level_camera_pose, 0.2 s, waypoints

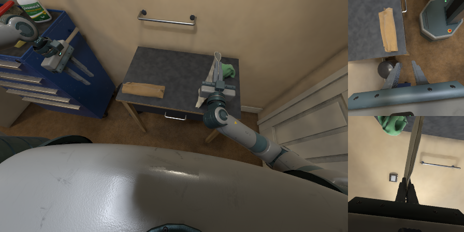R 196 425 439, 17 0 98, -98 -1 17, 3. L -431 510 438, 26 97 4, -15 8 -99, 39. Base. Camera 1472, 0 91 41, 100 0 0
R549606360517500598402499517003 L392628360526597504485508401039 B500500500

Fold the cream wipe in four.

R547603360516500599401501516000
